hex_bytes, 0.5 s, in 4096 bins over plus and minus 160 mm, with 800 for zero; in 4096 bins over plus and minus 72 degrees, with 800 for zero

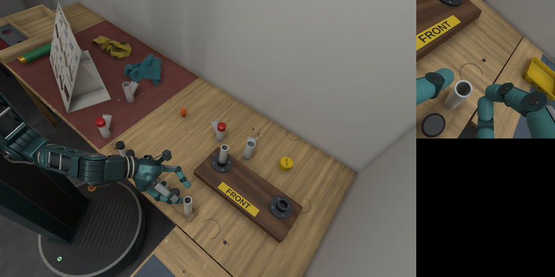R -50 674 267, 73 58 -36, -44 0 -90, 27, tips 0 -48 153, 8 4 152, -7 4 152. Base. Camera 832, 5 81 58, 100 -6 0

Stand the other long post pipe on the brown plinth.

6C97FF9737F37FD808D56800800800800800800800800800800800800
